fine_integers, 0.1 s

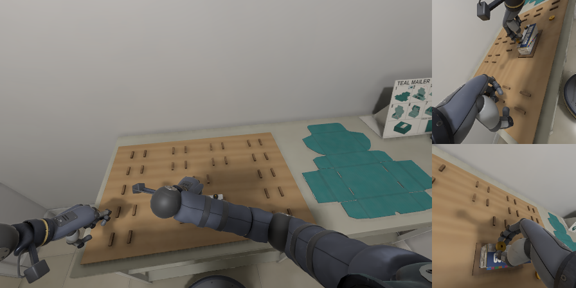R 426 49 957, 0 0 -100, 90 -44 0, 16, tips 15 30 125, 25 61 125, 6 61 125, -10 43 56, -22 42 51. L 340 319 986, 0 0 -100, -77 64 0, 18, tips 17 -24 106, 17 -70 108, 7 -44 74, -10 -41 66, -21 -39 60. Base. Camera 129 -12 1549, 67 -9 -73, -13 -99 0
42561,4932,95692,-26609,-16660,-59,1625,1483,2952,12472,2459,6091,12489,644,6064,12503,-1022,4328,5631,-2202,4204,5109,33958,31851,98616,-13271,28472,2,1791,1706,-2402,10620,1701,-6999,10760,650,-4386,7385,-962,-4051,6557,-2145,-3868,5958,0,0,0

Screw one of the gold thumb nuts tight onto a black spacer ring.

42531,4988,95651,-26604,-16687,-7,271,1485,3251,12421,2400,5946,12439,637,5964,12453,-1036,4317,5631,-2168,4204,5107,33945,31912,98586,-13273,28476,-9,1814,1655,-2379,10629,1699,-7005,10756,651,-4388,7395,-966,-4045,6561,-2125,-3871,5964,-2,0,4
